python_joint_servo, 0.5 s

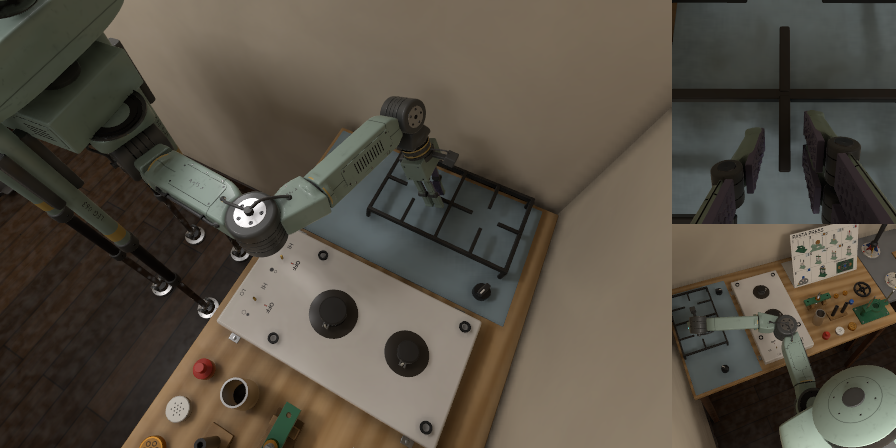R joints 19 96 -87 87 -113 86 76, 860 225 49, 49 -6 -87, -12 -99 0, 28. Torso joints 603. Base. Camera 835 -303 835, -19 41 -89, 92 39 -2
arm.servo_j([0.331, 1.678, -1.518, 1.525, -1.968, 1.494, 1.321])
arm.gripper.move(0.028)
torso.move(0.603)
base.move(0.000, 0.000, 0.000)

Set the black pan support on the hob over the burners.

arm.servo_j([0.324, 1.659, -1.539, 1.499, -1.988, 1.469, 1.315])
